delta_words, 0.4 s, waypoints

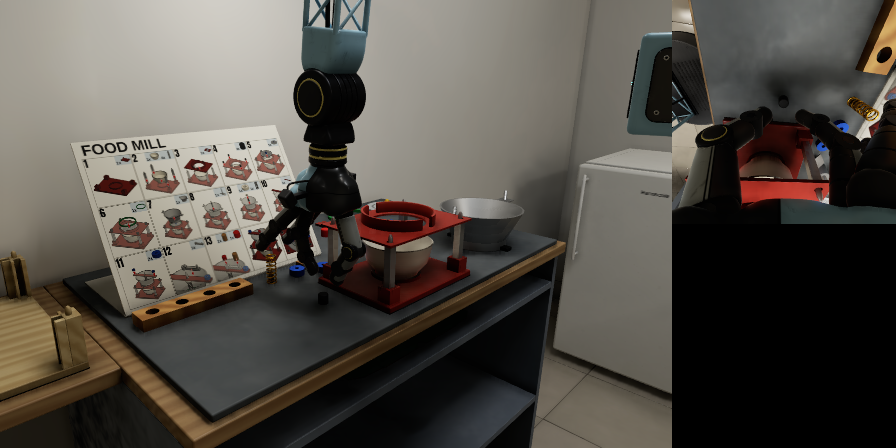R -19 315 785, -3 100 4, -75 -5 66, 31, tips 0 -28 176, 30 125 157, 0 26 178, -30 122 159. Base. Camera 393, 0 29 96, 100 0 0

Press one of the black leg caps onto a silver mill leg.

R down 16 tipaway 0 close 1t500500500i500500500m500500500r500503497 B500500500
